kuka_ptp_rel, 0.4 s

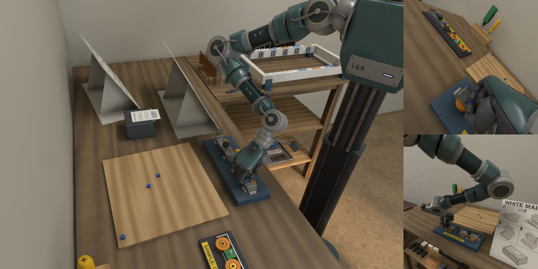R joints 21 61 -82 126 -9 -71 99, 321 -183 42, -1 0 -100, 98 -20 -1, 2, tips 18 34 106, 18 57 107, 7 43 71, -10 40 63, -21 39 57. Torso joints 884. Base. Camera 968 119 754, -63 -49 -60, -64 77 4

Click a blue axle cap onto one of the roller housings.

PTP_REL {A1 0.17, A2 0.53, A3 0.49, A4 1.50, A5 0.83, A6 -1.15, A7 -0.21}
GRIP(0.0)
SET_index({index_x -0.6, index_y -1.0, index_z 0.2})
SET_middle({middle_x 0.1, middle_y 0.2, middle_z -4.3})
SET_ring({ring_x 0.1, ring_y -0.1, ring_z -4.0})
SET_little({little_x -0.4, little_y 0.1, little_z -1.3})
